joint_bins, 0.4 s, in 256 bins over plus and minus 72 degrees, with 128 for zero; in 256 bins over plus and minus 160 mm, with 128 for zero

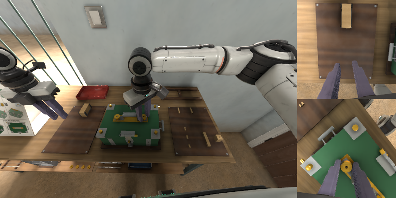R joints 96 16 -93 99 96 -88 -132, 412 -13 933, 0 0 -100, -57 82 0, 29. L joints 92 67 -84 104 92 -97 40, 439 356 952, -1 0 -100, 5 -100 0, 28. Torso joints 345. Base. Head -6 46. Camera 150 -8 1315, 69 -7 -72, -10 -99 0

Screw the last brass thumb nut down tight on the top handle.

127 128 129 128 127 127 105 0 128 128 128 128 128 128 128 56 128 128 128 128 128 128
